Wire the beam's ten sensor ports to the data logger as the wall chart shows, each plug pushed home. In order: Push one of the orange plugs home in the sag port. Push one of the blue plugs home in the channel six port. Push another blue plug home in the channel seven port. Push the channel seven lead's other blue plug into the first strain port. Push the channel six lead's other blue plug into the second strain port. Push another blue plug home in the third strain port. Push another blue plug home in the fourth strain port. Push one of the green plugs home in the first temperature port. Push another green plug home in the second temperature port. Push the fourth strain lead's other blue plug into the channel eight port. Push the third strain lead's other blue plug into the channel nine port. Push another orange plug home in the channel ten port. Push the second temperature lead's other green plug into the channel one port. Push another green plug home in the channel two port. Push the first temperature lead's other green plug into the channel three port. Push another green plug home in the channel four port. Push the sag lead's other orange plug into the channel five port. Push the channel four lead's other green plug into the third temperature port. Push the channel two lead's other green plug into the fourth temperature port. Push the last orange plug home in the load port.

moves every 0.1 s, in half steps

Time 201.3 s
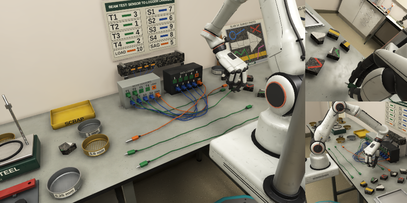C529 R591618485502600502566500424009t521551676i534580678m509582677r486559581l469559574e583496422

R453454502500464500500i496486495r500502498l500501499
R449460503500464500500
R448466505500464500500
R446474505500466500500
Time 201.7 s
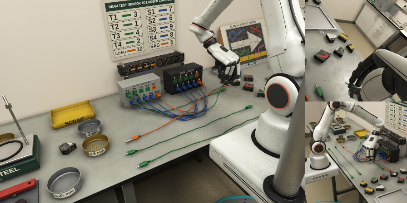C529 R580609486501600503584500445009t521551676i533581678m508582677r486560580l469560573e579492414

R446478503500466500500
R442484504502464500500
R440490505502466500500
R438492507500466502500
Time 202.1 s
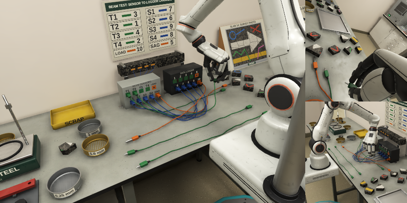C529 R567606487502600504595500469009t521551676i533581678m508582677r486560580l469560573e575491410

R438496507500466502500
R436498505500464502500
R436498505500464502500
R438496505500466502500
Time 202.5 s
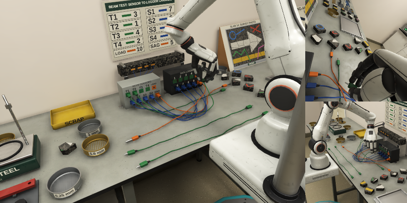C529 R553605489500600503600500496009t521551676i533581678m508582677r486560580l469560573e571491408

R436498505502466502500
R436498507502464502500
R438496505500466502500
R438496505500466502500
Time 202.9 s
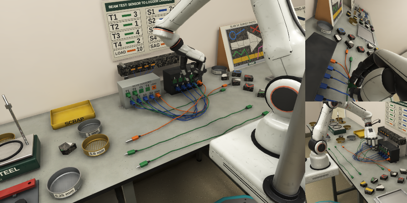C529 R538605490500600503598500522009t521551676i533581678m508582677r486560580l469560573e567492406

R442502508500468502500
R452514512500474502500
R464524516500484502500
R479528517500492502500
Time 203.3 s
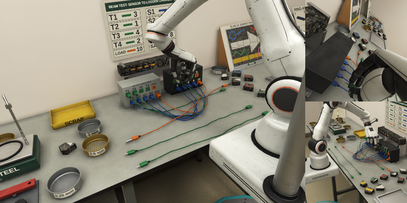C529 R527608492499600503592500540009t521551676i533581678m508582677r486560580l469560573e562494407

R493522514
R501510506
hold
R502496498502500502500
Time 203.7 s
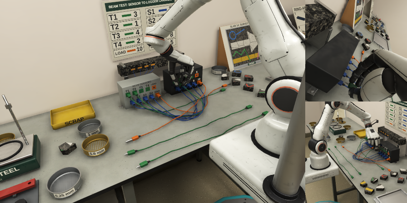C529 R525611494499600503591500541009t521551676i533581678m508582677r486560580l469560573e561495409

hold
hold
R502500502
R500500508
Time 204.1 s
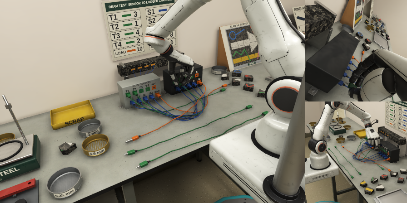C529 R525611495498600504591500541009t521551676i533581678m508582677r486560580l469560573e561495409

R495500515t502528490r499501499
R494498518
R495498515
R496498511
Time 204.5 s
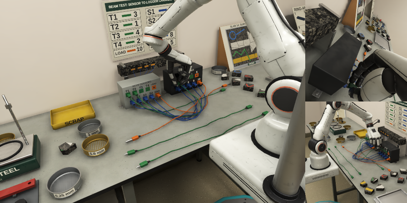C529 R523611498498600504591500541009t521551676i533581678m508582677r485561579l469560573e559497411

R498498509
R499498506
R499498506
R499498506500504502500
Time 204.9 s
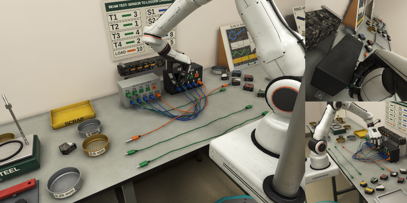C529 R523611500498600504591500541009t520551676i533581678m508582677r485561579l469560573e558498413

R497498507500508502500
R498498509500508500500
R496498509500508500500
hold
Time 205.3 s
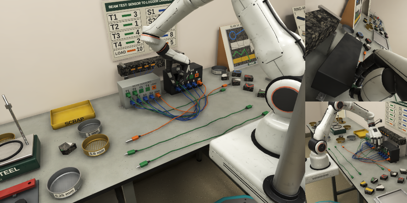C529 R522611501498600503594500535009t519551676i533580678m508582677r485561579l469560573e557500415

hold
hold
Rt502515495i499493497m500493497
Rt499500500i500499500m500499500
Rt500499500i500501500m500501500
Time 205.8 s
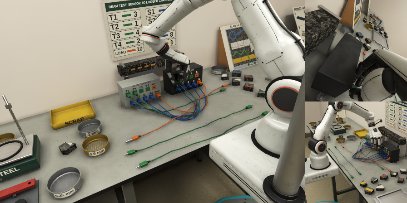C529 R522611501498600503594500535012t519549677i533581678m509583678r485561579l469560573e557500415

Rt500499500i500502500m500502500
hold
R500498502500500500500
R503500495
R507506486502498502500i500501500
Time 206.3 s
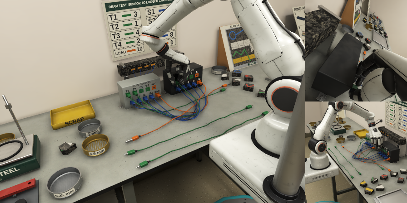C529 R522611501498600504594500535014t519548676i533582678m509585677r485561579l469560573e557500415

R508508482
R506502489500498502500
R503498497m500499500r501500500l499500500
Ri500499500
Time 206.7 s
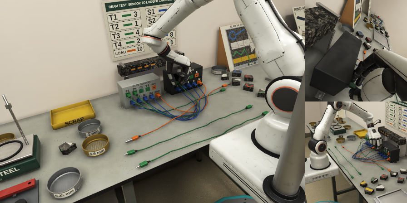C529 R523613499497600504593501536014t519549676i533583678m509585677r486561579l468560572e558498413

Rm500499500
hold
Rr499500500l501500500
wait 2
Rt502505500i501495500m500496500r500496514l502496512
hold
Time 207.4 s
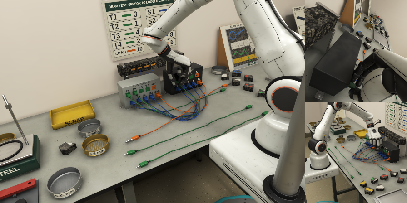C529 R523613499497600504593501536011t520550677i534582679m509581678r486557588l469556580e558498413

Rt502500500i501501500m500496500
R502498500m500496500
Rt502508498i499494498m500498499
Rt503520495i498488497m500494497r500501497l501500497
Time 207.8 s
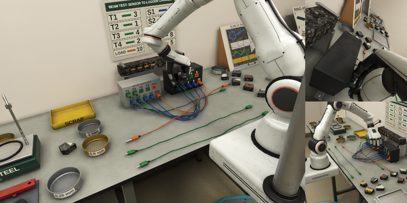C529 R523613499497600504593501536009t521550677i534581678m509579678r486557593l470556584e558498413

Rt504530490i497484495m499489494r500500496
Rt504531488i496483494m499488493r500500496l501501496
R500496500m499487493r500500496l501501496
R494492501i496482494r500501496
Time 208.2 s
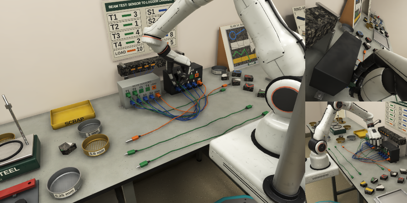C529 R522612499497600504593501536007t520553676i533582679m508580677r486557587l470557579e558498413

R491492506r500501496l500501497
R490494512r500501496l500501497
R491494516
R490494521r500501496l500501497
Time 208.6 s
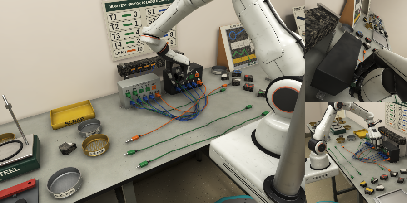C529 R522612500498600503594501535006t519553676i533582680m508580677r486558583l470558575e557499414

R488494521
hold
R492494512r499502498l500501498
hold
hold
